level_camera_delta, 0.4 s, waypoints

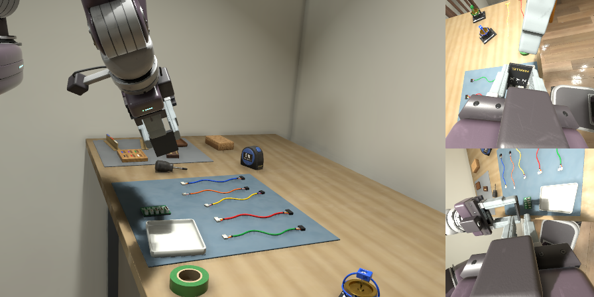R -107 156 725, 12 70 70, 36 63 -69, 20. L -102 187 777, 37 63 -68, -92 34 -19, 44. Camera 387, 2 25 97, 100 -7 0

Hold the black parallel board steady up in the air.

R499503504500500500500 L499494493499500500490
